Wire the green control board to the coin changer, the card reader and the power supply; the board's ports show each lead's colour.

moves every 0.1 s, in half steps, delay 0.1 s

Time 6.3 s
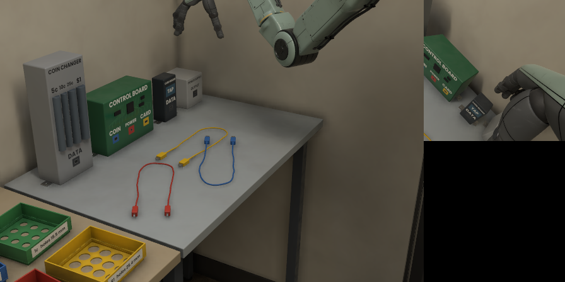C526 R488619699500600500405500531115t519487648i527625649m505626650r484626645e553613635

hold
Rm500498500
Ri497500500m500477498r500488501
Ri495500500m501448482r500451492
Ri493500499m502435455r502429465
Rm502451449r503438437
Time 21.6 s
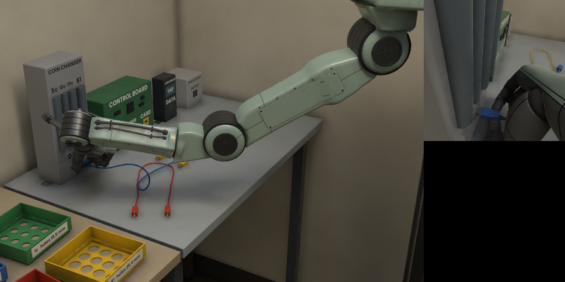C526 R411687609463588529558498581004t520539628i524568632m508555576r486552567e503648569

Rt503516493i503484490
Rt504518492i504482489
Rt504519491i503480487
Rt504521489i501478485
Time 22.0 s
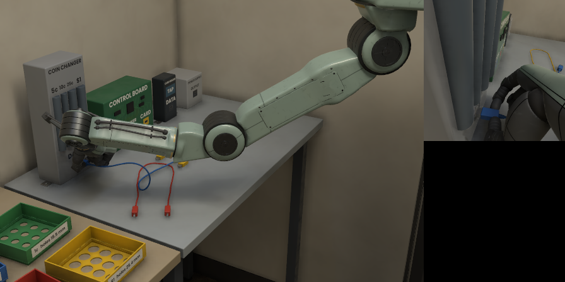C526 R411687609462588529558498581003t520540628i526568632m508555576r486552567e503648569

Rt504517492i503482488m500500499r500500499
Rt504513494i503485491
hold
Rt503511496i501487493
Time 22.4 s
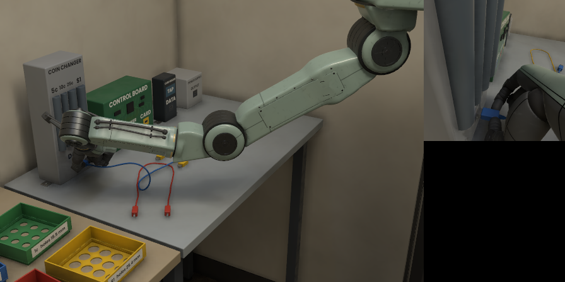C526 R411687609462588529558498581003t520540628i525569632m508555575r486552567e503647569

hold
Rm500500501r500500501
hold
R496500500500504500500
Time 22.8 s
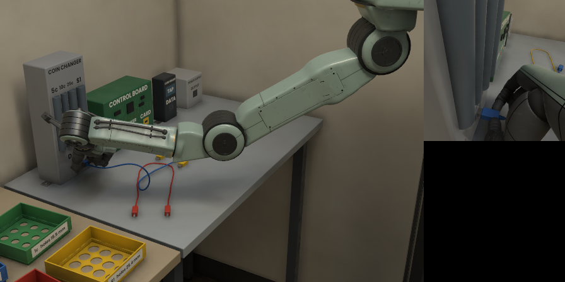C526 R410687609462588529558498581003t520539629i524568632m508555575r486552567e503647569

R492500500498506500500
R490500503498504500500t504512495i503487492
R490500505t504515493i503484490
R490500505t504517492i504482489
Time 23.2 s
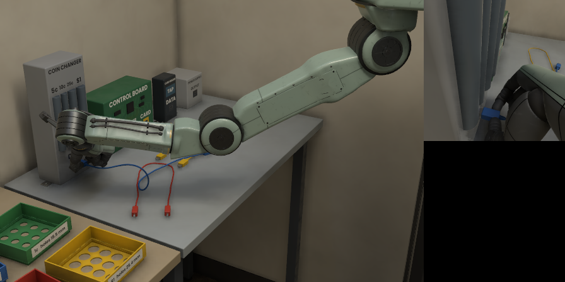C526 R410687609463588530561498579003t520540628i526569632m508555576r486552567e500643569

R488502507498500500500t504518491i502481488
R486500505t504520490i499479486
R488502505t506522489i504477484
R490500505
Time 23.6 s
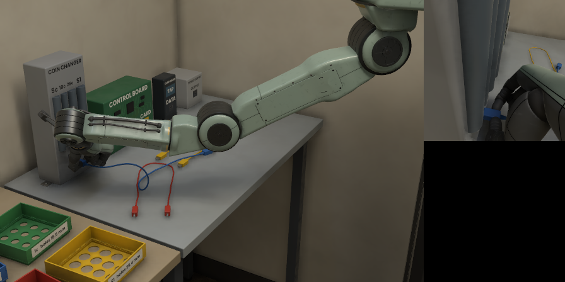C526 R409687610463588529561499579003t519540628i525569633m508555576r486552567e500642569

R490500503498500500500
R490500503
R488500505498498502500
hold
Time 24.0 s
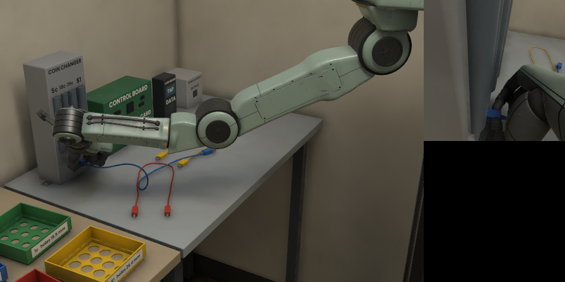C526 R408687610463588529562500579003t518540628i524569632m508555576r486552567e499640570

R486500505
R484500505
R482500507
R482500507
